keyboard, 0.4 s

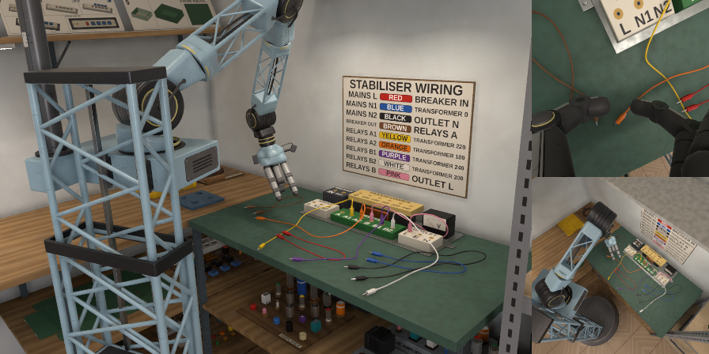R 22 568 1697, 19 98 -6, 22 -10 -97, 26, tips 0 -26 157, 30 125 157, 0 24 160, -30 124 157. Camera 1505, -1 29 96, 100 5 0

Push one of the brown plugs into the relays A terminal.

> a52 f20 w18 k7 q4 j20 x1
